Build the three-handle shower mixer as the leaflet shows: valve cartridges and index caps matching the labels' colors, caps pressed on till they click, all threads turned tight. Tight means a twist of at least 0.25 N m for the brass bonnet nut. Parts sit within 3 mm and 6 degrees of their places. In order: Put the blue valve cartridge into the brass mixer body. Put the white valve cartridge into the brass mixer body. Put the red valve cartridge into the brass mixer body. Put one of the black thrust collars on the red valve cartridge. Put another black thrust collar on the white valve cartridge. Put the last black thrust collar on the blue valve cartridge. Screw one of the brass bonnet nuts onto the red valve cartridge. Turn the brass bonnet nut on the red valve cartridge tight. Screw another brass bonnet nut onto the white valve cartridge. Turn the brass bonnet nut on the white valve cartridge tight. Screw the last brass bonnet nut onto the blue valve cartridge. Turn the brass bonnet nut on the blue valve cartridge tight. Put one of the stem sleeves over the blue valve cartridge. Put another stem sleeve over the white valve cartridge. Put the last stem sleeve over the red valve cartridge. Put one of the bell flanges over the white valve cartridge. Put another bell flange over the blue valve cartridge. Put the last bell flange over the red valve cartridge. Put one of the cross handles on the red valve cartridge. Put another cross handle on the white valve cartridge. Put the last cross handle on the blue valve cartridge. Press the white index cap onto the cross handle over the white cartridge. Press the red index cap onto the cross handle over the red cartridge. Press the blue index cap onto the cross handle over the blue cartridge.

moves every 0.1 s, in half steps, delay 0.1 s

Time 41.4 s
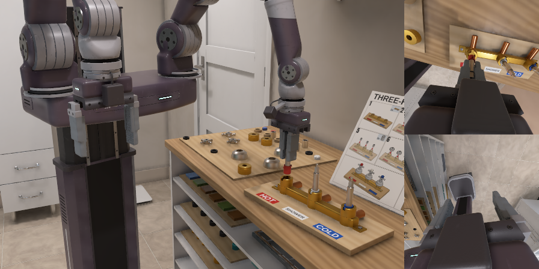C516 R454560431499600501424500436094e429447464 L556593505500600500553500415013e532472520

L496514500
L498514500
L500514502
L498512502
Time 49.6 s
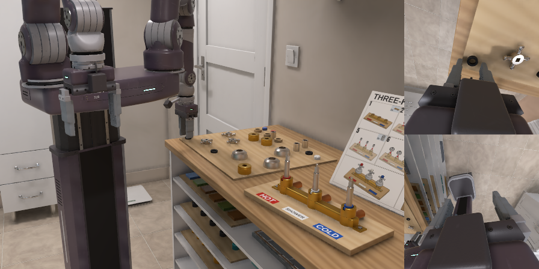C516 R440560462499600501423500436094e415447495 L483618638500600500552500415042e481492630

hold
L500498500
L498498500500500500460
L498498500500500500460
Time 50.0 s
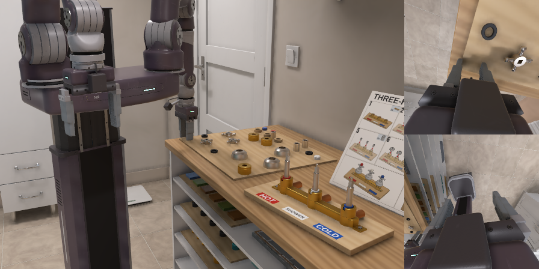C516 R440560462499600501423500436094e415447495 L483619638500600500552500415042e481493630

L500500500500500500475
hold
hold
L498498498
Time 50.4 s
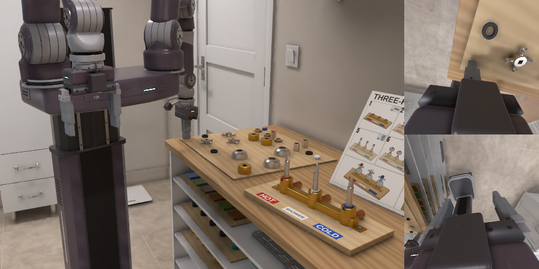C516 R440560462499600501423500436094e415447495 L483619638500600500552500415000e481493630

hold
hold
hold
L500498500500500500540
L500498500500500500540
